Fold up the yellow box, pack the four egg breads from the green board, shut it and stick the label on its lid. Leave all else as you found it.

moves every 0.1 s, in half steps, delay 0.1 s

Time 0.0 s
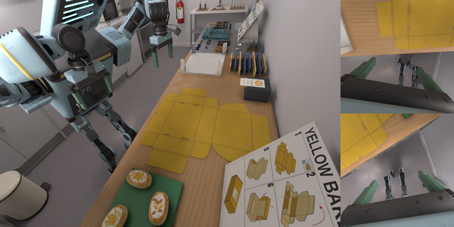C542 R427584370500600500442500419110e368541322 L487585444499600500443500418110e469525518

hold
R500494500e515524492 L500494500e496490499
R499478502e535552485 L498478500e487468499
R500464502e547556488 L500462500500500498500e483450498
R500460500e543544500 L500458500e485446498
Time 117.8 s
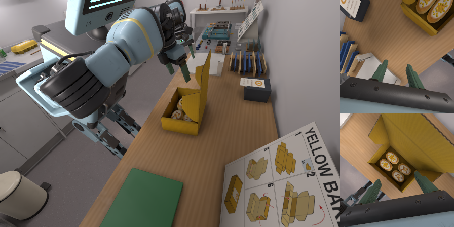C542 R505576391526596514564494423090e452541319 L519592460530595503405531489050e498543535

R515428504498430490500e501490508
R533432494502444495500
R552436484506462499500
R569452474511480504500
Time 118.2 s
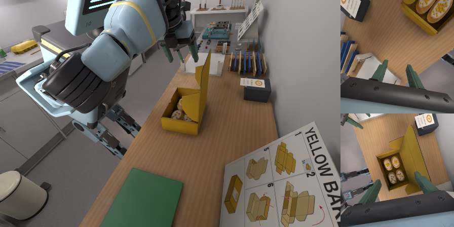C542 R511560391522594526591490459090e453539321 L519592460531595503405531489050e498544535

R582466468512492508500
R581490471507494512500
R571518478502494514500
R558542483495496518500
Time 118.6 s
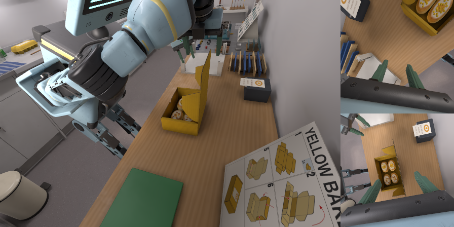C542 R527555385512593534595500467090e460539331 L519592459531595503405531489050e498543535

R540574491477498523500e537506580
R522598501464498527500
R514602507460498522500
R511590506463500514500
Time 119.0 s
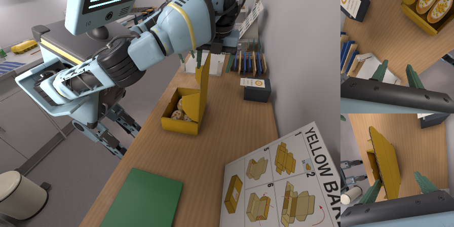C542 R535572384494598518594511469090e468542348 L519592460530595503405531489050e498543535

R505562502476500506500
R496538502 L511500495500504496500
R479524507 L557500475497516484500
R464520513499502498500e490504448 L601502458497526473500
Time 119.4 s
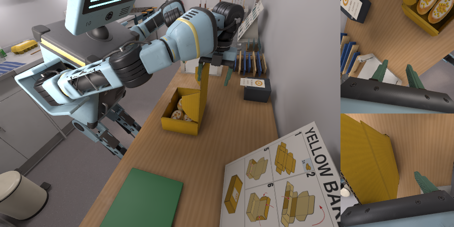C542 R536583385490599504594511468090e471547355 L520592459532595503406532490050e498543535

R457528517497500493500e482502434 L620502449496530467500
R459534516494500485500 L623500448495532465500
R470542511490500478500 L625500447495534465500e517514479
R487552506488500473500 L623504448495532465500e517516479
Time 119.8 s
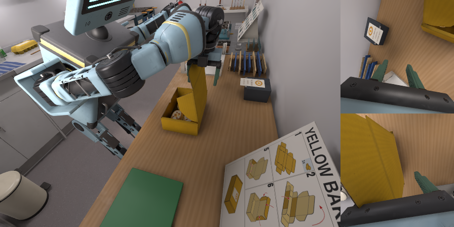C542 R525585388498600502594503467090e468547342 L547592448554584489417555511050e503547530

R504558500487500466500 L618516450497528469500e521524473
R518550496484500459500 L610532456497522477500e524532470
R526540491481500452500 L597554462496512486500e527530457
R526520491483500457500 L580566469e527534453
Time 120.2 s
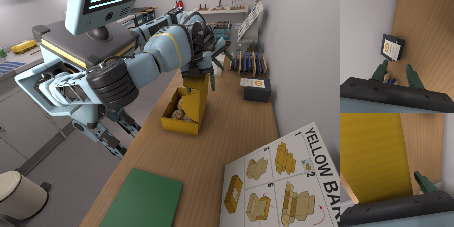C542 R527595388525596492591474468090e464548333 L572598438565572477432569524050e507552524

R498476501494500487500 L546546484e515524474
R470430511506500513500 L515514495
R463406514513500519500 L500498500499500498500
R469402509514500516500
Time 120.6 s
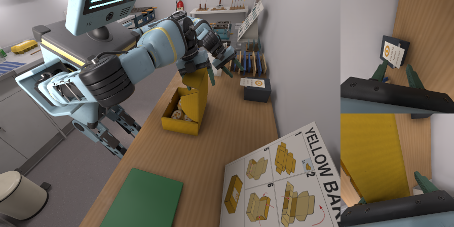C542 R525587388531595491589468468090e462545331 L580605435566571476433571524050e511556518

R480400504514500511500e485458506
R492404501514498507492
R516422493512498508500
R535448485510500509500
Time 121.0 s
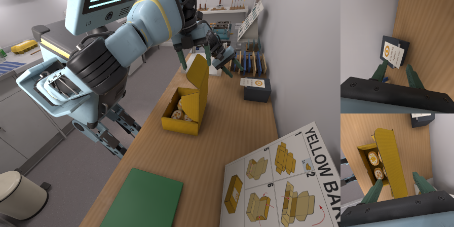C542 R522566389523597501592478466082e460536333 L580605435567571476434571524050e511556518

R527476488505500507500
hold
hold
hold
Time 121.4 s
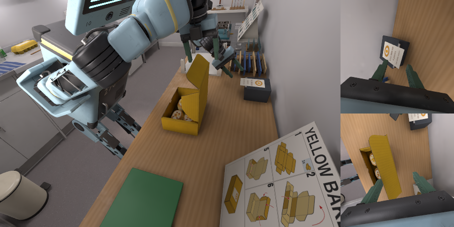C542 R526561387519598504593484466082e461535337 L580606435566571476434571524050e511556518

hold
hold
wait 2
R514532498489500505500
R524560500481500513494
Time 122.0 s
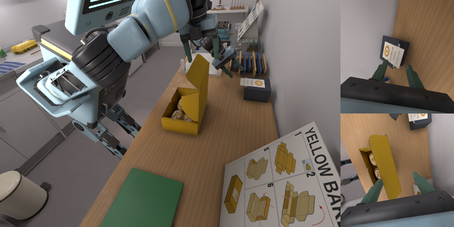C542 R526561387520598504592483466082e461535337 L580605435566571476434571524050e511556518

R510570507489500516500
R489564509500500515485e510526498
R484556503505500515500e505524491
R489546500506500513480
